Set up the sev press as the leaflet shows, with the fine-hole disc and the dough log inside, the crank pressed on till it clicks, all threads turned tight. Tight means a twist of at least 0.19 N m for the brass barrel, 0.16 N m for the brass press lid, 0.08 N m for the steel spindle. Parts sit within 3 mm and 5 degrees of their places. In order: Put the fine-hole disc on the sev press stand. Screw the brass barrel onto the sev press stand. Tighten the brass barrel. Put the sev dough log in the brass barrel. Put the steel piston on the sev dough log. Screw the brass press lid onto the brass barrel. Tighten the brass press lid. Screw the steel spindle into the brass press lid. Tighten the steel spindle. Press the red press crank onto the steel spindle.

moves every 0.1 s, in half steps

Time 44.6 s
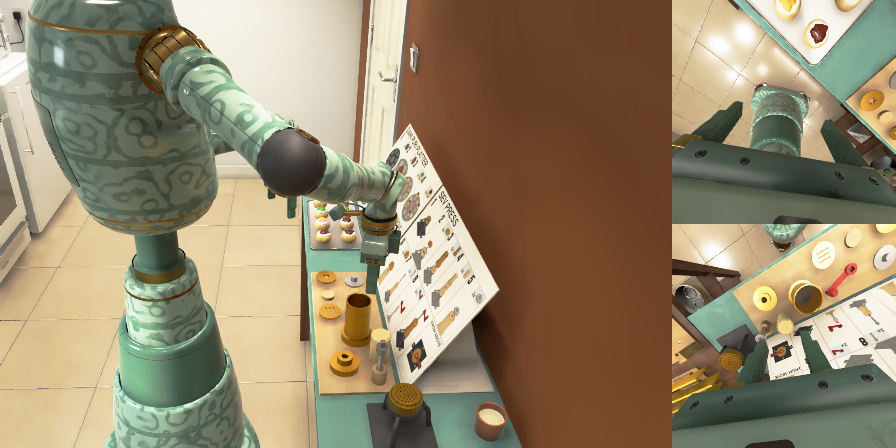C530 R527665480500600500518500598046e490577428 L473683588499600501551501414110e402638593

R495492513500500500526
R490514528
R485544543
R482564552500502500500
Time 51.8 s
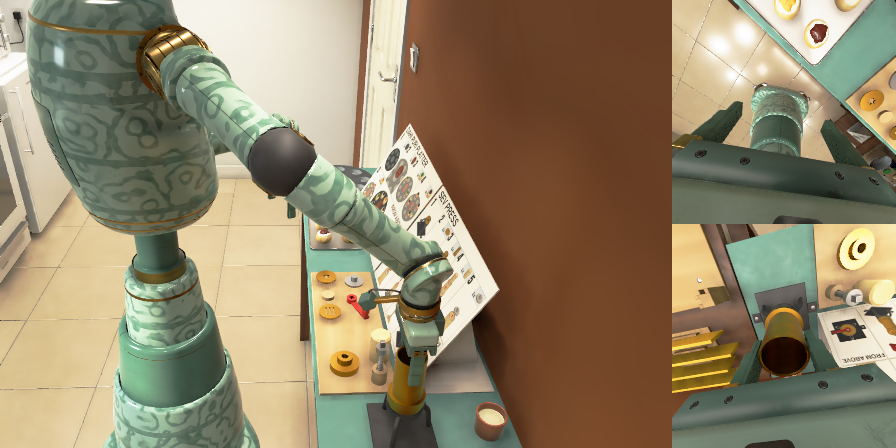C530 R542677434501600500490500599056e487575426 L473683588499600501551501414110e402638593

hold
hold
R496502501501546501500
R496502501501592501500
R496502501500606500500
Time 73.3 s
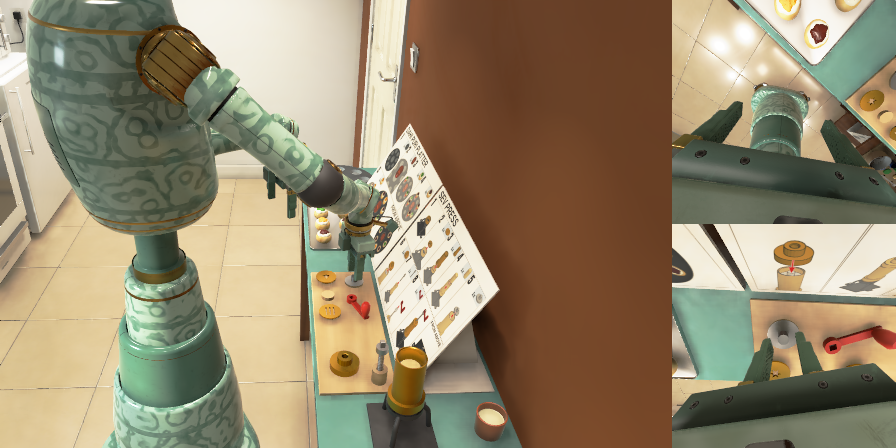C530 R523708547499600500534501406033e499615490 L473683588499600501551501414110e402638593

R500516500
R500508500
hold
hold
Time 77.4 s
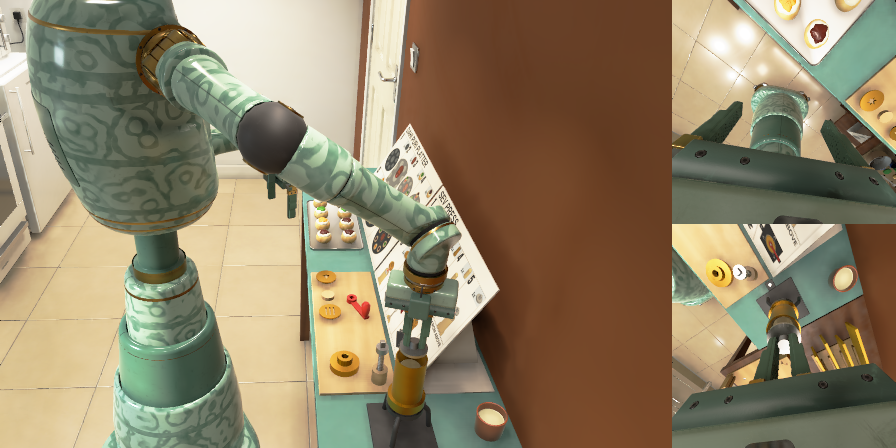C530 R542662433500600499597500477015e484566422 L473683588499600501551501414110e402638593

R499506501
R499516501
R499526501
R499532499
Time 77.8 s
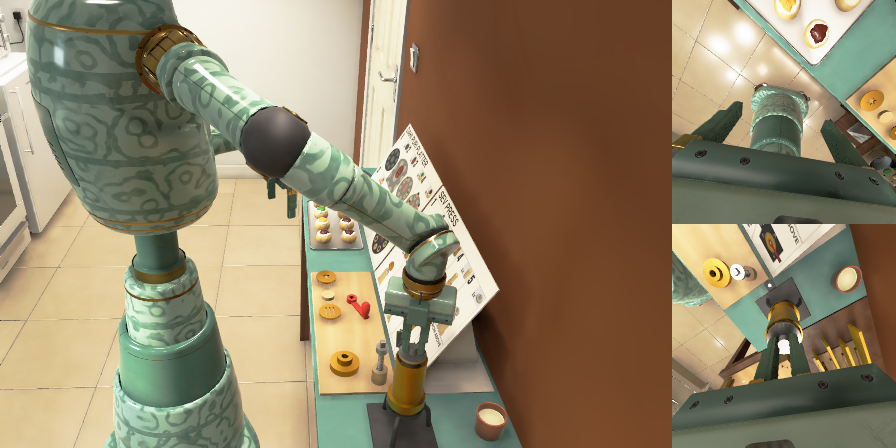C530 R542667434500600500597500477015e485568423 L473683588499600501551501414110e402638593

R500530500
R500522500
R499516501
R499512501
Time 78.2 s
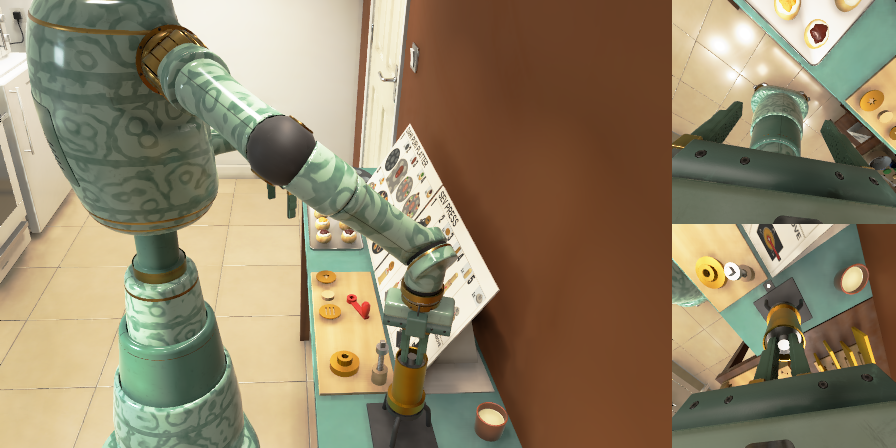C530 R542672434500600500597500477015e487571425 L473683588499600501551501414110e402638593

hold
hold
hold
R500498500501500499510
R500500500501500499505
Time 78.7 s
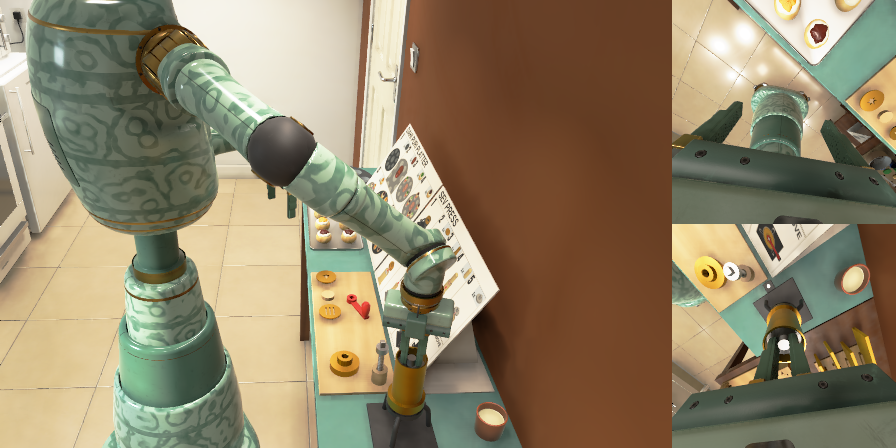C530 R542672434500600500597500477015e487571425 L473683588499600501551501414110e402638593

hold
hold
R500492500
R500480500
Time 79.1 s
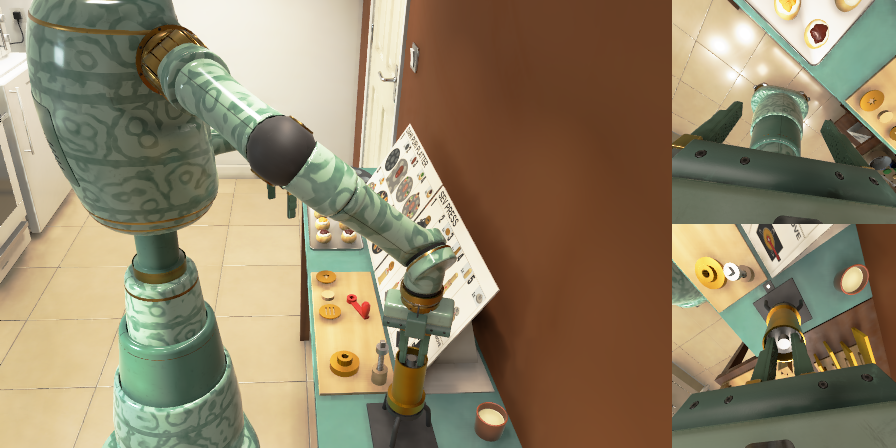C530 R542671434500600500597500477020e487571425 L473683588499600501551501414110e402638593

R494466505500496500540
R485458516500490500540
R473468538500482500540
R456490564499472501516
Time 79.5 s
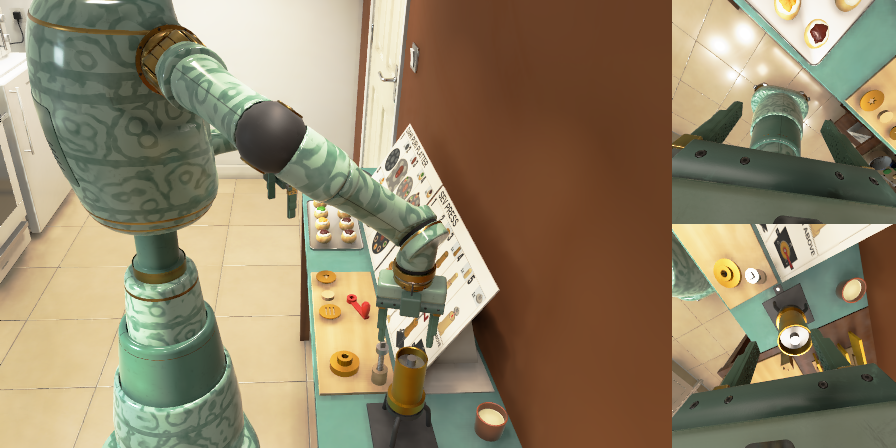C530 R538664440501600500599499487076e484565422 L473683588499600501551501414110e402638593

R445516580500464503500
R442536582501460501500
R444552581501456501500
R445562577500454500500
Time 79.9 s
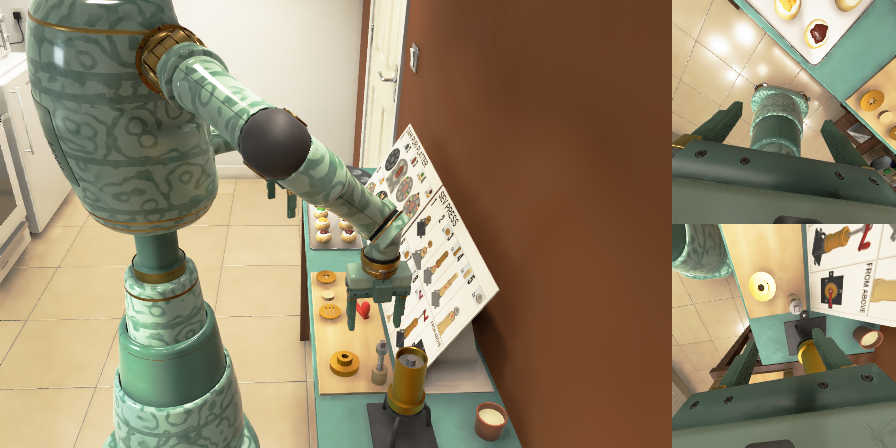C530 R526673458500600500598500520076e485568423 L473683588499600501551501414110e402638593

R452572569500454500500
R459582559500454500500e524560529
R467588547500460500500e524562535
R477584532501468499500e518560535
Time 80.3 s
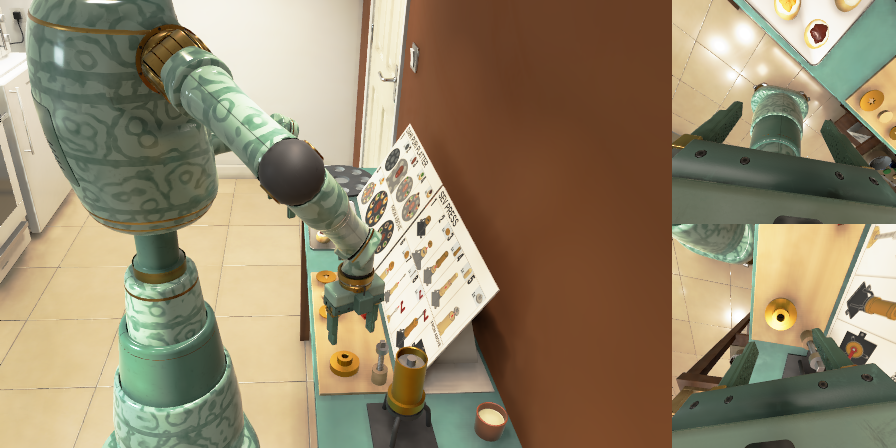C530 R517692470500600500587500550076e490581429 L473683588499600501551501414110e402638593

R486570518500476500500
R495546507500486500500
R497524500500494500500
R499508499
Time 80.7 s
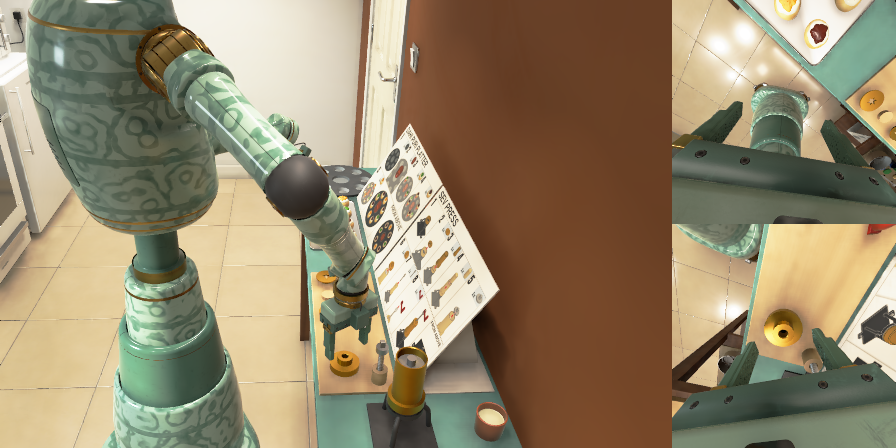C530 R516701471500600500581500558076e491589434 L473683588499600501551501414110e402638593

hold
hold
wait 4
R499506501
R499514501
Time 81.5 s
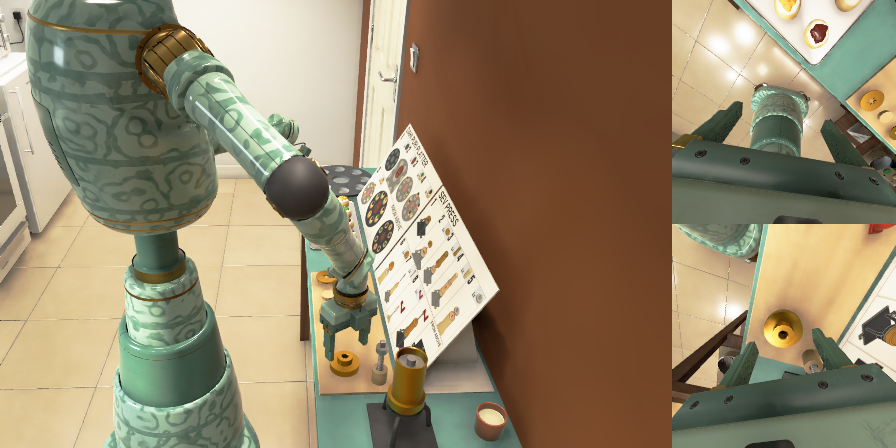C530 R516702471500600500582500558076e492590434 L473683588499600501551501414110e402638593

R499526501
R499536501
R499536501
R499530501
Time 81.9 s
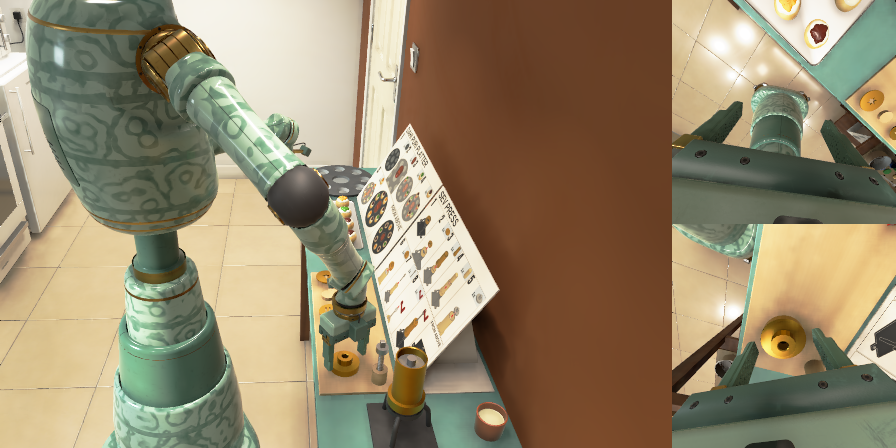C530 R516710472500600500582500558076e492595438 L473683588499600501551501414110e402638593

R499522499
R500514500
R500506500
hold
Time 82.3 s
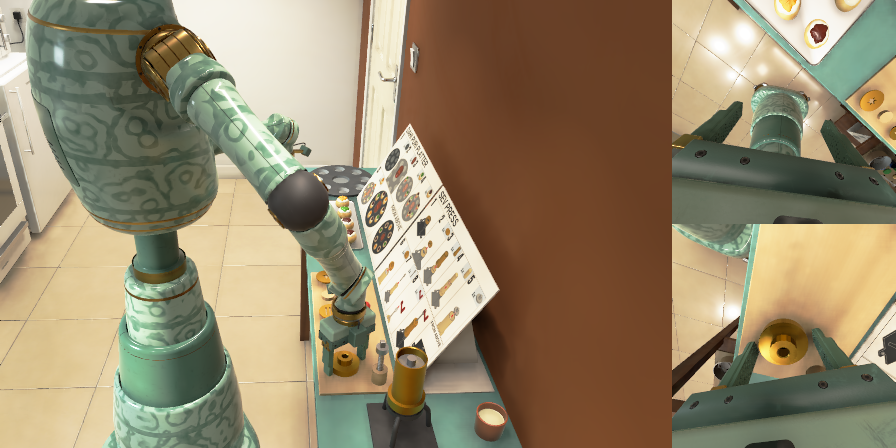C530 R516712472500600500582500558076e492597439 L473683588499600501551501414110e402638593

hold
R500498500500498500477
hold
hold
hold
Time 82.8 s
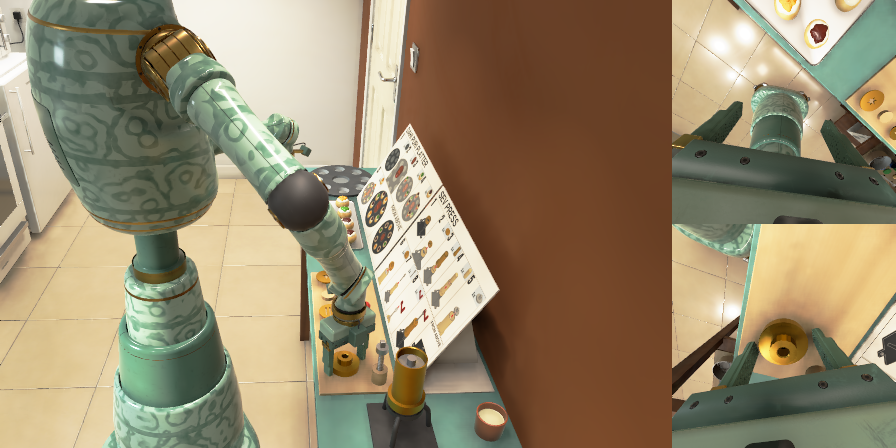C530 R516712472500600500581500558074e492597439 L473683588499600501551501414110e402638593

hold
hold
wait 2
R499486501
R499468501
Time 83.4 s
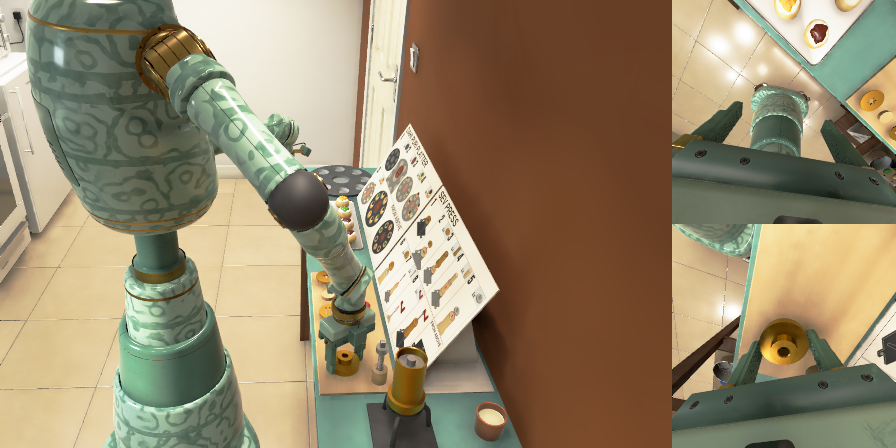C530 R516711472500600500581500558063e492597439 L473683588499600501551501414110e402638593

R500440500500492500500
R502416496500480500500
R512400484500468500500
R521394467501460501500
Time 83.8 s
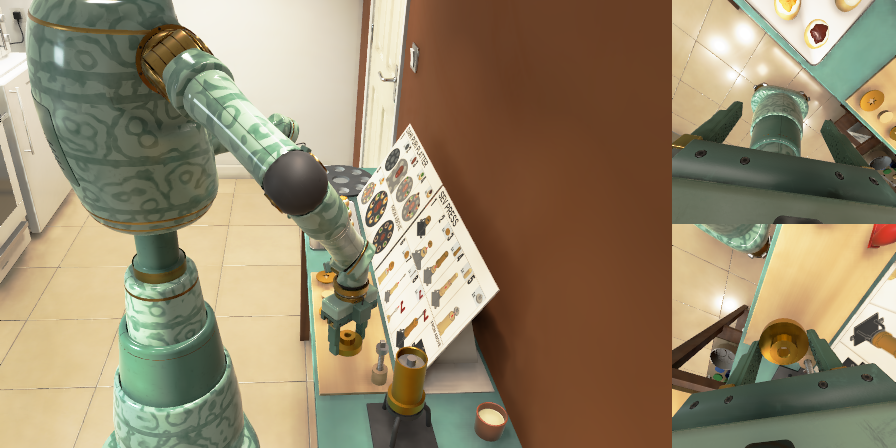C530 R516697471500600500575500567063e491584431 L473683588499600501551501414110e402638593

R532398452501454501500
R541406441500450500500
R547414433500448500500
R552420426499448501500
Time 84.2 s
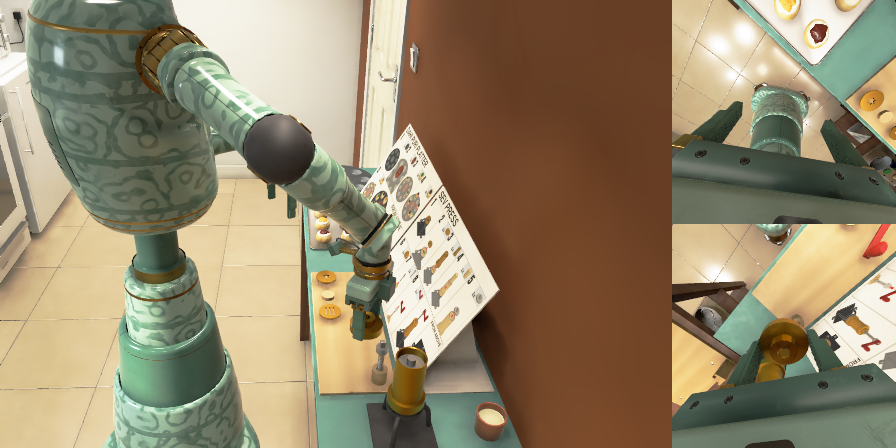C530 R525674458500600500541500591063e485569423 L473683588499600501551501414110e402638593

R556426422500450500500
R556434419500452500500
R555452423500460500500
R547474433500468500500
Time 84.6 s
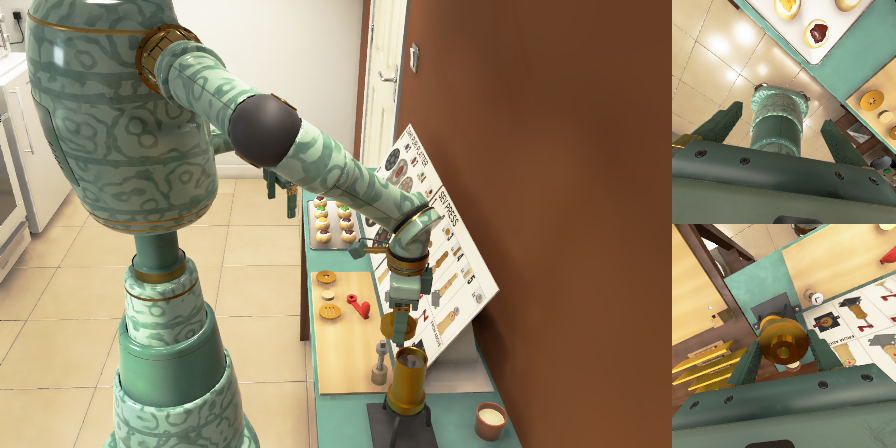C530 R538660440500600501507499600063e482563421 L473683588499600501551501414110e402638593

R530498453499478499500
R517512477499488499500
R505510493
hold
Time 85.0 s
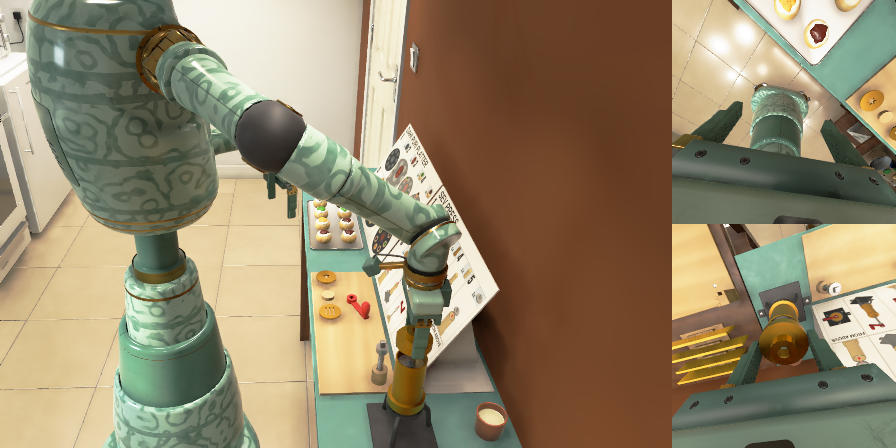C530 R542661434500600500496500600063e484565422 L473683588499600501551501414110e402638593

R499498501
hold
hold
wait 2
R499504501
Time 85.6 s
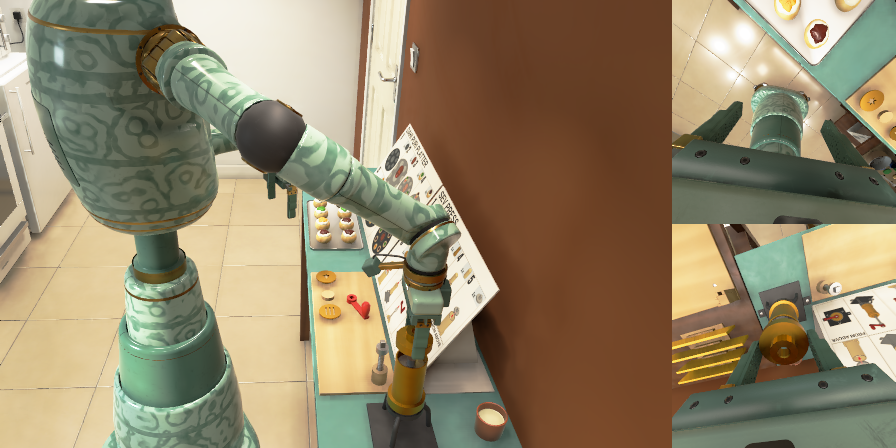C530 R542661434500600500497500600063e484565422 L473683588499600501551501414110e402638593

R500514500
R499526499
R499532499
R500528500
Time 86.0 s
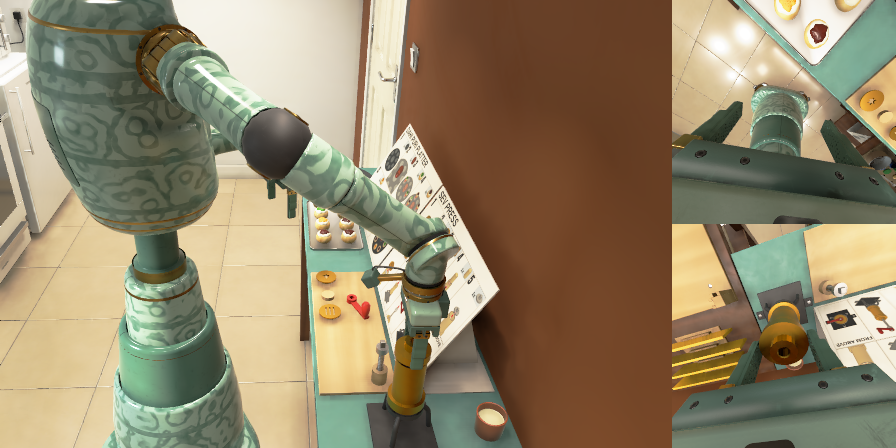C530 R542668434500600500497500600063e485568423 L473683588499600501551501414110e402638593

R500520500
R500512500
R499510501
hold
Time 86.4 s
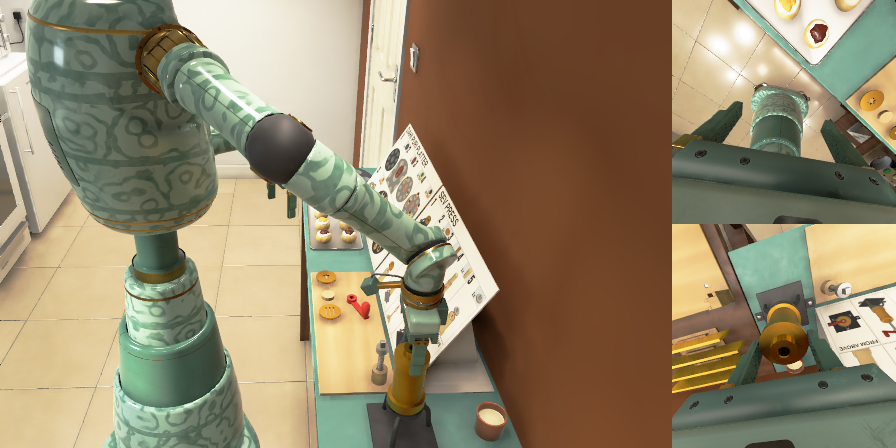C530 R542671434500600500497500600063e486570424 L473683588499600501551501414110e402638593

hold
hold
R500502500500544500500
R500502500500590500500
R500502500500604500500
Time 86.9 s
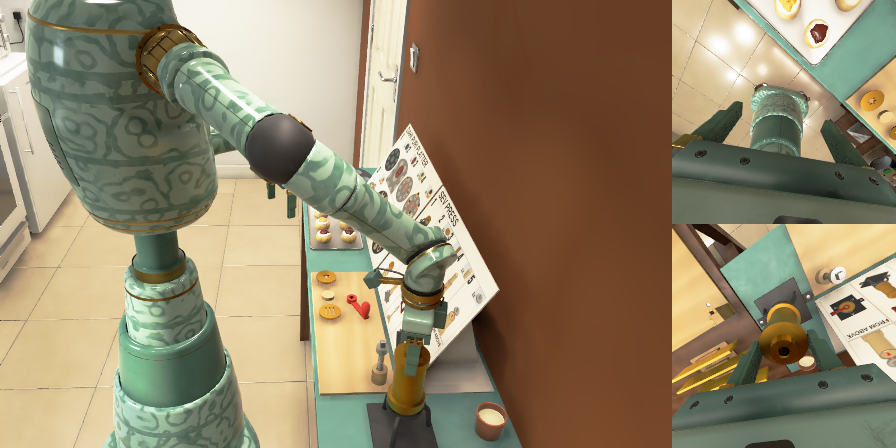C530 R542671434500600500529500596063e487570424 L473683588499600501551501414110e402638593

R499502501500606500500
R499502501500606500500
R499502501500606500500
R499502501500606500500
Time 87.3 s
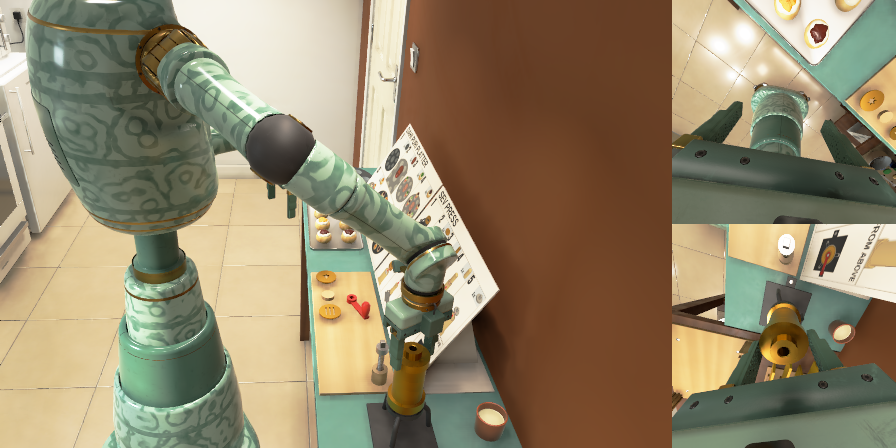C530 R542671434500600500589500545063e487571424 L473683588499600501551501414110e402638593

R499502501501608499500
R500502500501608499500
R501502501501606499500
R501502501500606500500
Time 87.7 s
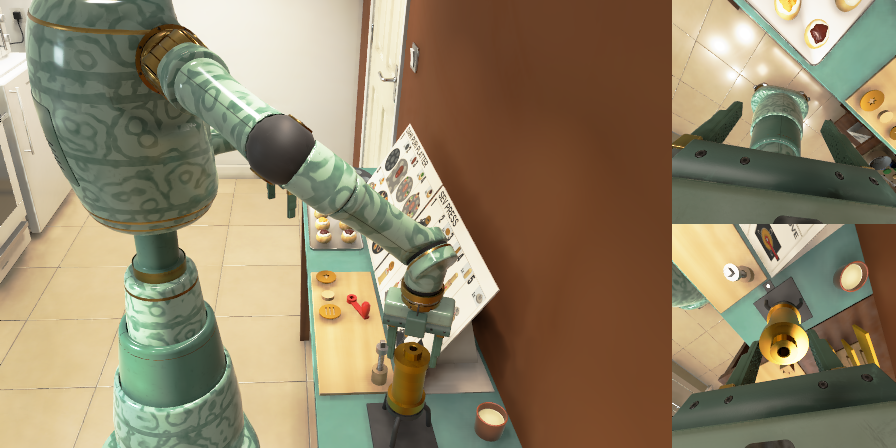C530 R542671434500600500593500465063e487571425 L473683588499600501551501414110e402638593

R501502501499606499500
R501502501500608497500
R501502501500608497500
R501502501499606499500
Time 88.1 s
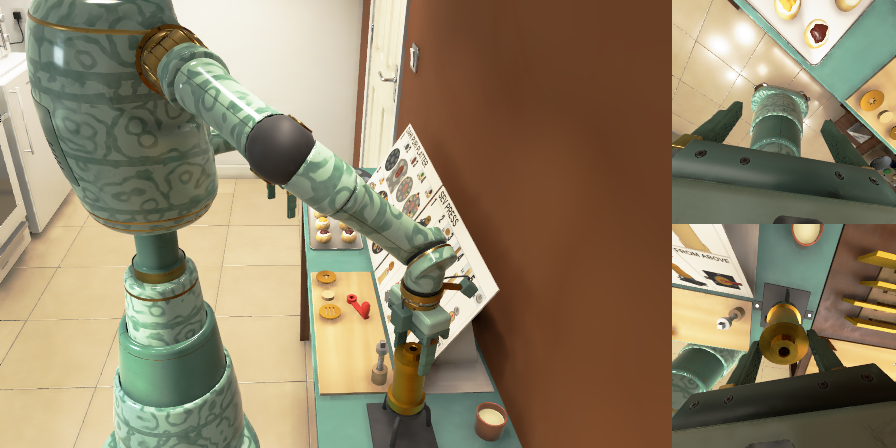C530 R542671434500600500538500407063e487571424 L473683588499600501551501414110e402638593

R500502500500606500500
R500502500499606499500
R500502500499606499500
R501502499500606500500
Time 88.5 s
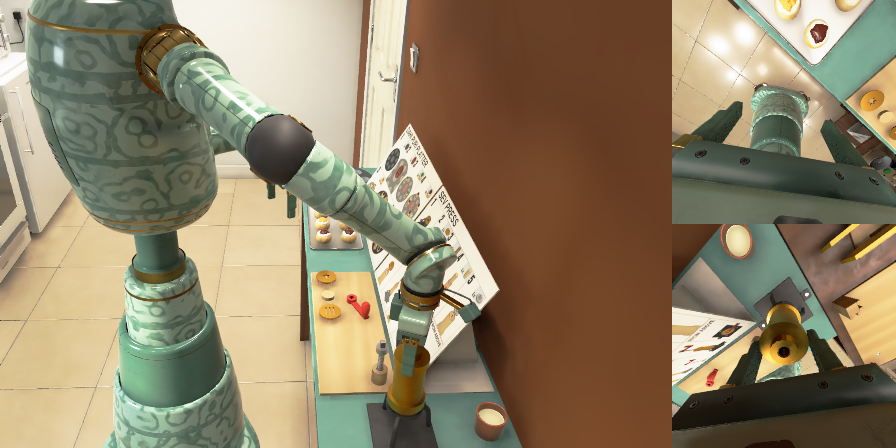C530 R542671434500600500459500409063e487571424 L473683588499600501551501414110e402638593

R501502499500606500500
R501502499499608499500
R501502499499608499500
R501502499500606500500
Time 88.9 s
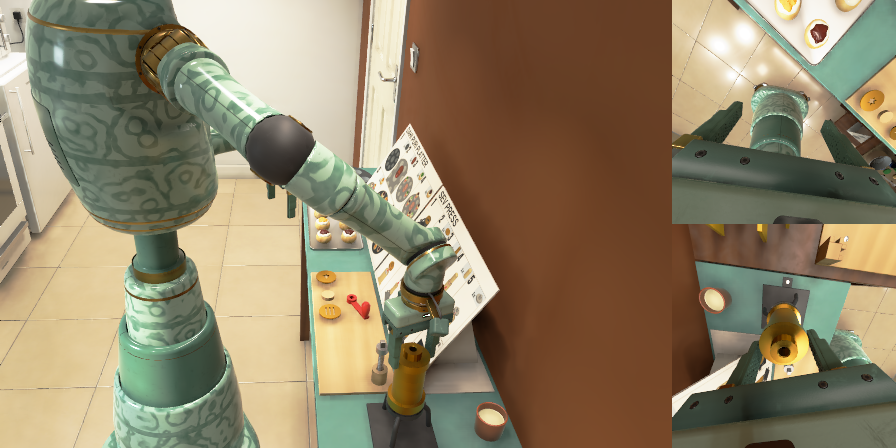C530 R542671434500600500405500468063e487571425 L473683588499600501551501414110e402638593

R500502500501606499500
R500502500499606499500
R500502500499602499500
R500502500501578499500
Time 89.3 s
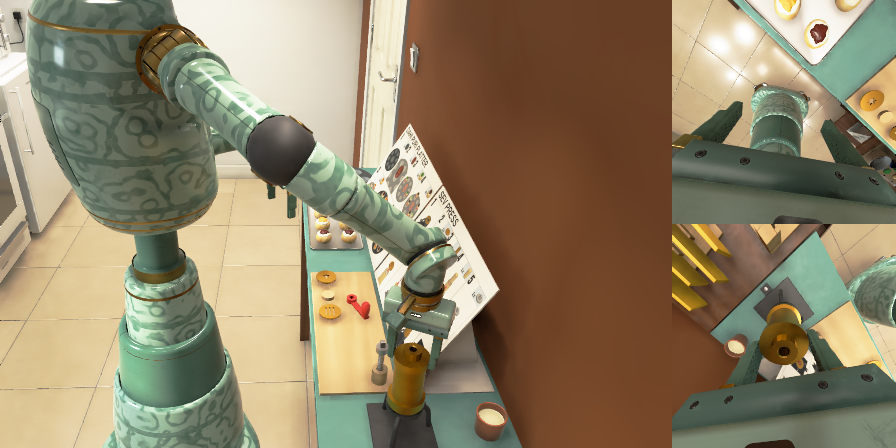C530 R542671434500600500411500545063e487571425 L473683588499600501551501414110e402638593

R500502500501552499511
R500502500499526499500
hold
R500500500500500500500
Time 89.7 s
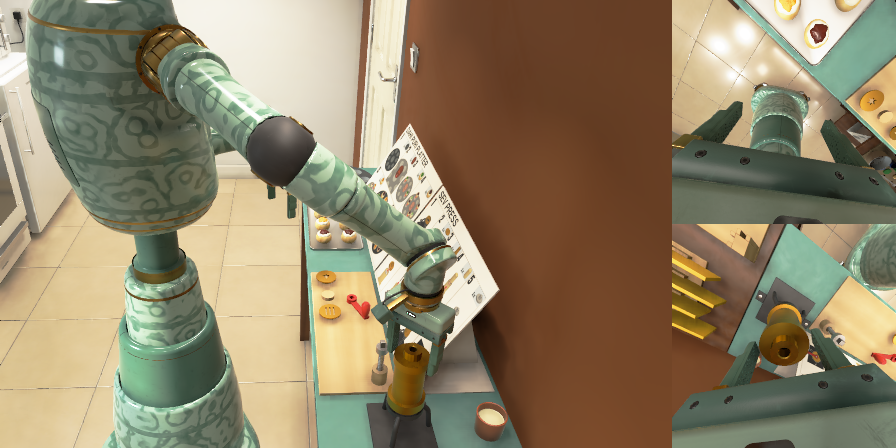C530 R542672434500600500425500566074e487571425 L473683588499600501551501414110e402638593

R500498500500492500500
R499498501500456500500
R497500500500420500500
R499500499500404500500
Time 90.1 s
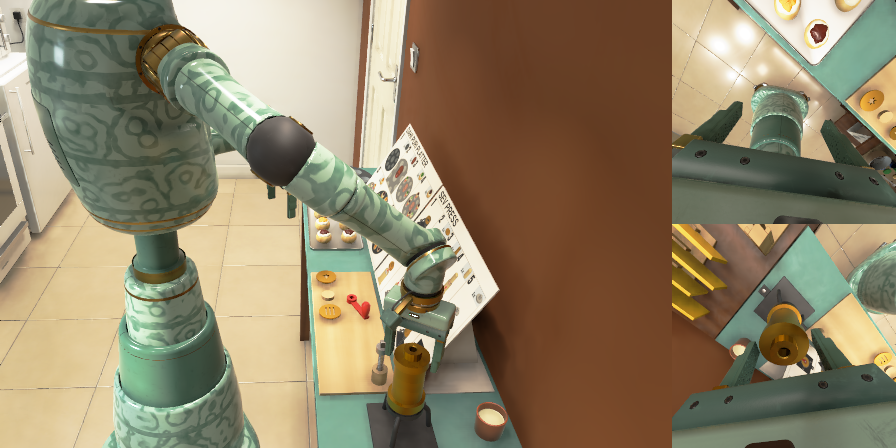C530 R542672434500600500408500538074e487571425 L473683588499600501551501414110e402638593

R500498500500400500500
R500498500500400500500
R500500500500402500500
R500500500500400500500
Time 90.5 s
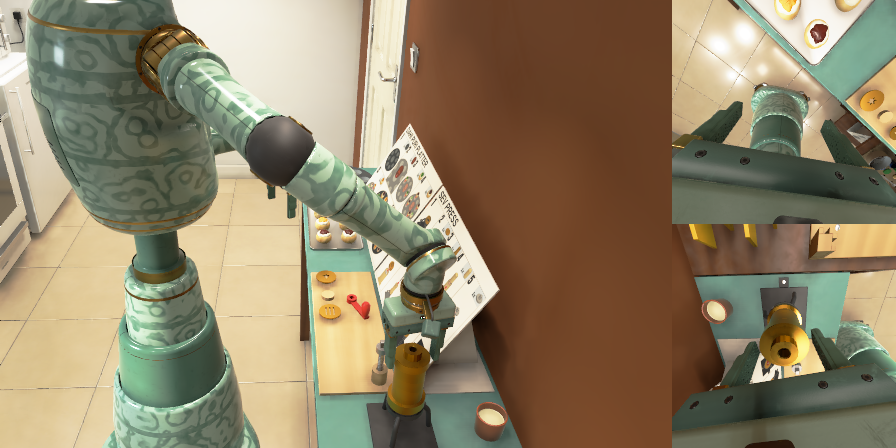C530 R542672434500600500407501464074e486571424 L473683588499600501551501414110e402638593

R499500501499400501500
R499498501499402501500
R500498500500400500500
R500500500500400500500
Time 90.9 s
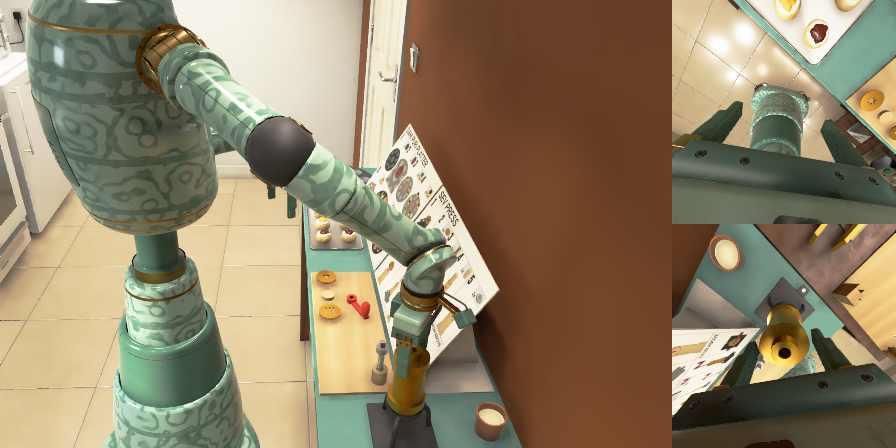C530 R542672434500600500459500409074e486571424 L473683588499600501551501414110e402638593

R500500500500400500500e506496500
R500500500500400500500
R500498500500400500500
R496500498499400501500
